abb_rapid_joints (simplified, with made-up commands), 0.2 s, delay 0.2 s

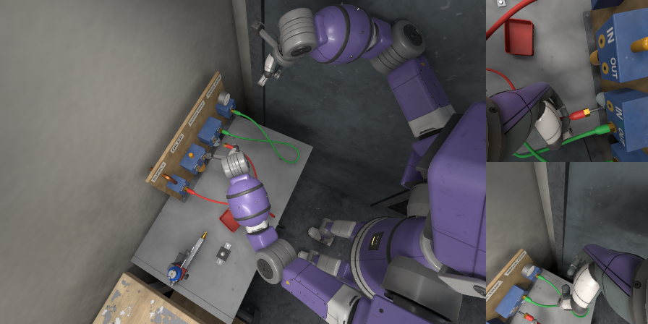R joints 111 48 -76 92 77 -109 133, 508 -250 394, 32 41 -86, 10 -91 -40, 12, tips 18 28 106, 17 66 108, 7 44 74, -10 40 66. L joints 60 0 -43 71 42 -83 157, 558 -112 141, 40 -81 -43, 12 -42 90, 0, tips 17 -40 106, 19 -55 109, 7 -45 62, -10 -43 56. Torso joints 541. Base. Camera 301 160 971, 23 -26 -94, -88 -46 -9
T_ROB_R: MoveAbsJ [111.1,48.1,-76.0,91.9,77.4,-109.3,133.1], v10, fine, tool0;
T_ROB_R: g_MoveTo 11.8;
T_ROB_R: Set_thumb [17.6,28.1,106.4];
T_ROB_R: Set_index [17.3,66.2,108.2];
T_ROB_R: Set_middle [6.5,43.5,74.3];
T_ROB_R: Set_ring [-10.0,40.2,65.9];
T_ROB_L: MoveAbsJ [59.6,0.2,-43.0,70.7,42.2,-83.5,157.2], v10, fine, tool0;
T_ROB_L: g_MoveTo 0.0;
T_ROB_L: Set_thumb [17.4,-39.7,106.5];
T_ROB_L: Set_index [18.6,-55.2,108.7];
T_ROB_L: Set_middle [6.8,-45.2,62.4];
T_ROB_L: Set_ring [-10.0,-43.4,56.1];
Set_torso [540.5];
Set_base [0.0,0.0,0.0];

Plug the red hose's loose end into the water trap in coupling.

T_ROB_R: Set_thumb [17.7,28.0,106.5];
T_ROB_R: Set_index [17.2,66.0,108.2];
T_ROB_R: Set_middle [6.5,43.6,74.4];
T_ROB_R: Set_ring [-10.0,39.9,65.1];
T_ROB_L: MoveAbsJ [62.7,-1.5,-41.9,62.7,43.3,-81.1,152.6], v200, fine, tool0;
T_ROB_L: Set_thumb [20.4,-56.4,94.6];
T_ROB_L: Set_index [23.6,-34.0,94.8];
T_ROB_L: Set_middle [6.8,-46.2,60.4];
T_ROB_L: Set_ring [-10.0,-44.4,54.1];
